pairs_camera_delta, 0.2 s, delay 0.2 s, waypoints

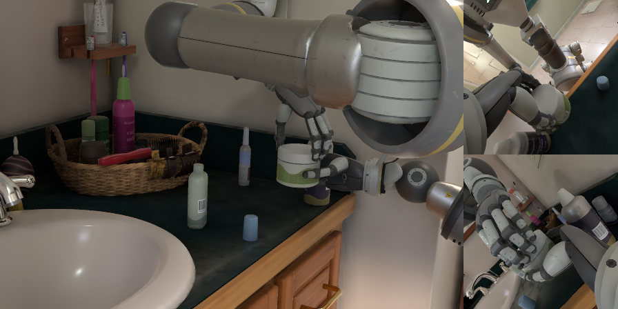R 115 23 1329, -93 8 -35, -36 -26 90, 64, tips 12 2 104, 18 78 105, 4 78 106, -10 79 102, -23 75 92. L 112 -8 1319, -4 96 27, -75 -21 63, 65, tips 13 -3 104, 17 -80 105, 4 -80 105, -11 -76 102, -23 -75 91. Camera 1318, 4 -96 -26

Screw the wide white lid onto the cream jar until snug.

R: position x=+1 y=-2 z=-1 rotation rx=+0.1 ry=-1.4 rz=-0.4 grip=-15 thumb thumb_x=+3 thumb_y=+38 thumb_z=-6 index index_x=-1 index_y=-20 index_z=-1 middle middle_x=+0 middle_y=-11 middle_z=-1 ring ring_x=+0 ring_y=-7 ring_z=+1 little little_x=+0 little_y=+0 little_z=+0 | L: position x=+0 y=-1 z=+3 rotation rx=-1.9 ry=+43.5 rz=+12.7 grip=-15 thumb thumb_x=+1 thumb_y=-38 thumb_z=-7 index index_x=-1 index_y=+24 index_z=+0 middle middle_x=+1 middle_y=+12 middle_z=+0 ring ring_x=+1 ring_y=+5 ring_z=+0 little little_x=+0 little_y=-1 little_z=+0
